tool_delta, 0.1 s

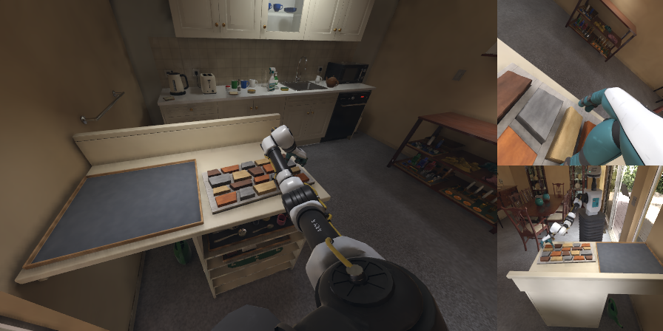R 238 516 673, -1 100 1, 94 1 34, 92, tips 15 -6 125, 23 101 126, 6 101 126, -10 43 57, -22 42 51. Base. Head -38 36. Camera 1463, 1 61 79, 100 -2 0

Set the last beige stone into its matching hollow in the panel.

R495484474502509484504t500494499i500505499m500506500r500498506l501497506 B500500500 E501500
